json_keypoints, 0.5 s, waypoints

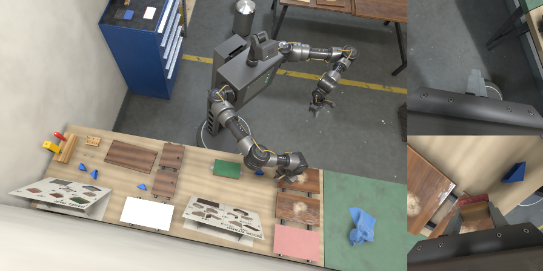R 599 -192 101, 0 0 -100, -100 -4 0, 56. L 466 282 142, 34 0 -94, 0 -100 0, 0. Base. Camera 529 -782 1518, -29 27 -92, 66 75 1
{"right": {"points": [598.6, -191.7, 220.8, 636.5, -190.0, 100.8, 561.0, -193.1, 100.8]}, "left": {"points": [425.2, 281.5, 254.5, 466.1, 271.6, 141.7, 466.1, 291.6, 141.7]}, "base": [0.0, 0.0, 0.000]}

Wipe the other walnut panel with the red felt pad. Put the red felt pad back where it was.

{"right": {"points": [597.6, -191.2, 221.6, 631.4, -189.9, 101.7, 564.5, -192.7, 101.5]}, "left": {"points": [424.3, 282.0, 254.7, 465.3, 271.9, 141.9, 465.3, 292.1, 141.9]}, "base": [104.2, 12.7, 0.250]}
